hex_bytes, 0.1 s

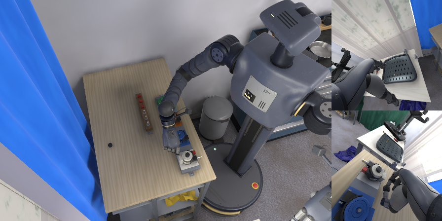R 40 1130 565, 0 100 -1, 24 -1 -97, 8, tips 17 30 107, 18 62 108, 7 44 64, -10 41 58, -22 41 52. L 405 800 189, 0 100 0, 75 0 66, 96, tips 15 12 123, 21 -106 124, 4 -106 125, -13 -107 122, -28 -104 102. Base. Camera 1199, 0 82 57, 100 0 0

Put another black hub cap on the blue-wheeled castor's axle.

88C7287C480B7F97D4FFF800800800800800800800800800800800800800800800800800800800800800000800800800800800800800800800800800800800800800800800800
